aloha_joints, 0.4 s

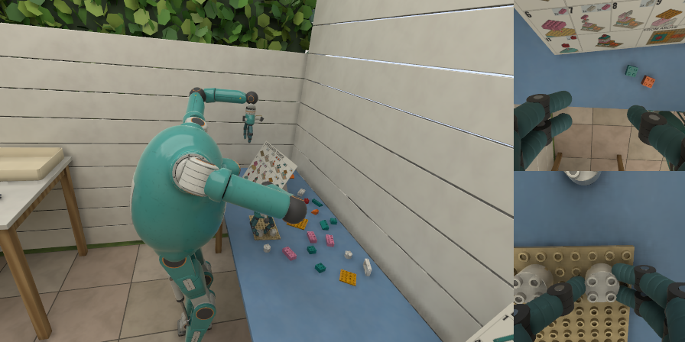R joints 76 30 -88 107 69 -75 -83, 322 -13 28, -2 2 -100, -100 4 2, 22, tips 0 -20 144, 12 19 145, -12 20 146. L joints 81 110 -66 109 -70 92 -70, 338 468 333, 0 0 -100, 0 -100 0, 50, tips 0 34 146, 12 -33 147, -12 -33 147. Torso joints 486. Base. Camera -15 -990 827, 25 87 -42, 97 -24 9
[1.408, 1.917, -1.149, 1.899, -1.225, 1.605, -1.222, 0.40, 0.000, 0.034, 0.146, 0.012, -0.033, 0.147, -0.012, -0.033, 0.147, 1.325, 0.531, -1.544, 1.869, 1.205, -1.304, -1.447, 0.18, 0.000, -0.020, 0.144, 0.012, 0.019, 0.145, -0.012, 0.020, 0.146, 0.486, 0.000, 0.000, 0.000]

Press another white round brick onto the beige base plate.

[1.410, 1.919, -1.147, 1.900, -1.224, 1.606, -1.222, 0.40, 0.000, 0.034, 0.146, 0.012, -0.033, 0.147, -0.012, -0.033, 0.147, 1.327, 0.533, -1.543, 1.873, 1.204, -1.305, -1.444, 0.22, 0.000, -0.023, 0.145, 0.012, 0.022, 0.146, -0.012, 0.023, 0.146, 0.486, 0.000, 0.000, 0.000]
